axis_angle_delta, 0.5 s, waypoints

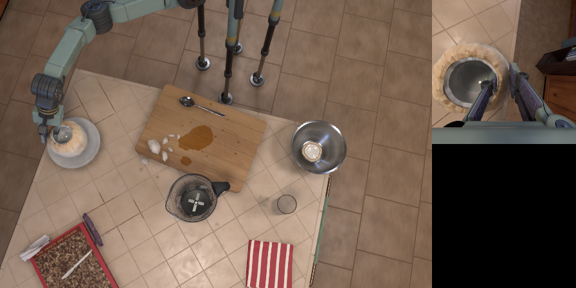R 933 253 118, 46 18 -87, 76 -58 29, 20. Camera 601 824 1335, -12 -20 -97, -86 51 0

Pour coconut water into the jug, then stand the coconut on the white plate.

position: 0.2 -0.4 -2.8; rotation: 0.39 0.91 0.10 1.0; gripper: 1.1
